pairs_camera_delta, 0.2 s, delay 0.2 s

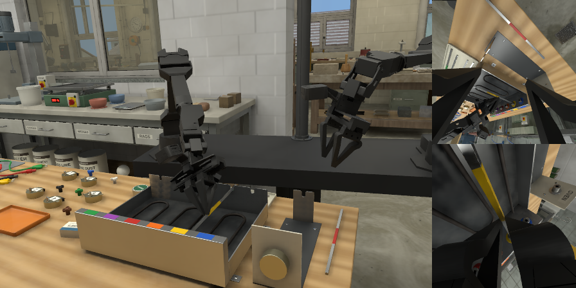R -26 149 754, 18 84 -51, 73 -46 -51, 5. L 250 28 742, -32 91 26, -1 27 -96, 66. Camera 1239, -5 -96 -28

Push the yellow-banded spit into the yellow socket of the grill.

R: position x=-3 y=+1 z=-4 rotation rx=-0.5 ry=+0.1 rz=+0.1 grip=+12 | L: position x=+0 y=+0 z=+0 rotation rx=+0.0 ry=-0.1 rz=+0.0
